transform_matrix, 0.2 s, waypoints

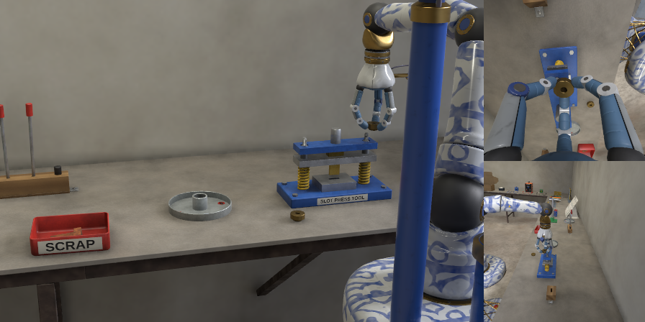R 520 -48 186, -1 0 -100, -82 58 0, 27, tips 0 -22 146, 19 11 146, -18 10 146. Base. Camera -1044 708 657, 92 -25 -32, -26 -97 0
matrix: -0.578 -0.816 -0.008 0.520 -0.816 0.578 -0.004 -0.048 0.008 0.004 -1.000 0.186; gripper: 0.027; thumb: 0.000 -0.022 0.146; index: 0.019 0.011 0.146; middle: -0.018 0.010 0.146
base: 0.000 0.000 0.000

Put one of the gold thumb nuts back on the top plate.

matrix: -0.415 -0.910 0.002 0.535 -0.910 0.415 0.001 -0.041 -0.002 -0.002 -1.000 0.184; gripper: 0.012; thumb: 0.000 -0.009 0.140; index: 0.002 0.000 0.137; middle: -0.003 0.001 0.138
